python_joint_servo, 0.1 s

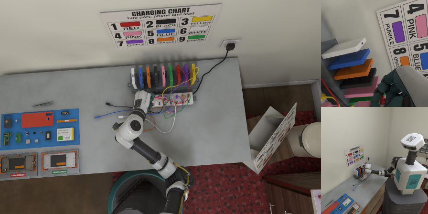R joints 4 28 109 -23 -89 22, 401 -499 1015, -19 -56 -81, 84 -52 16, 0, tips 17 41 106, 20 50 107, 7 45 63, -10 43 56, -22 42 51. Torso joints 430. Base. Camera 206 -383 2091, 13 -11 -99, -69 -72 -1
arm.servo_j([0.074, 0.496, 1.898, -0.403, -1.547, 0.383])
arm.gripper.move(0.000)
arm.move_thumb(0.017, 0.041, 0.106)
arm.move_index(0.020, 0.050, 0.107)
arm.move_middle(0.007, 0.045, 0.063)
arm.move_ring(-0.010, 0.043, 0.056)
arm.move_little(-0.022, 0.042, 0.051)
torso.move(0.430)
base.move(0.000, 0.000, 0.000)

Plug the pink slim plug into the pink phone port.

arm.servo_j([0.114, 0.495, 1.812, -0.504, -1.521, 0.377])
arm.move_thumb(0.019, 0.050, 0.101)
arm.move_index(0.021, 0.041, 0.102)
arm.move_middle(0.007, 0.045, 0.062)
arm.move_ring(-0.010, 0.043, 0.055)
arm.move_little(-0.021, 0.042, 0.051)
